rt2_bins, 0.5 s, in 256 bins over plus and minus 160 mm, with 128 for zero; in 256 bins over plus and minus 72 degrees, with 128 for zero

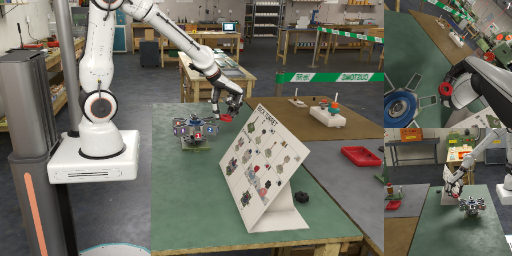R 558 205 1027, 0 -1 -100, 92 39 -1, 43, tips 21 33 177, 34 97 178, 9 98 178, -15 61 80, -31 60 72. Base. Camera 269 -1055 1489, 11 92 -38, 99 -11 1

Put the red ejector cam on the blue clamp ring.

0 104 137 138 128 128 164 202 128 128 128 128 128 128 128 128 128 128 128 128 128 128 128 128 128 128
